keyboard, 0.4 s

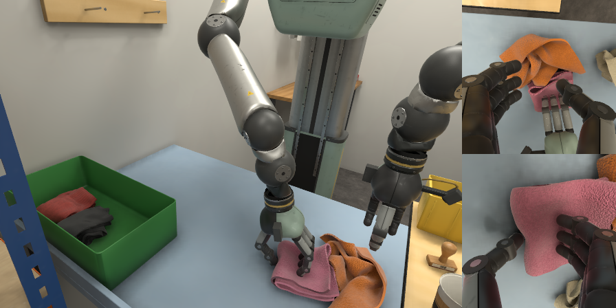R 149 482 458, 22 97 -7, 93 -23 -29, 44, tips 0 -30 144, 23 31 146, 0 31 146, -23 31 146. L 306 363 425, 0 100 0, -55 0 -83, 46, tips 0 32 145, 23 -31 147, 0 -31 147, -23 -31 147. Base. Camera 506, 2 44 90, 100 -5 0

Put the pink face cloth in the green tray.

R> d4 s1 k1 l2 x28 thumb 0 8 -2 index 0 -8 -1 middle 0 -8 -1 ring 0 -8 -1
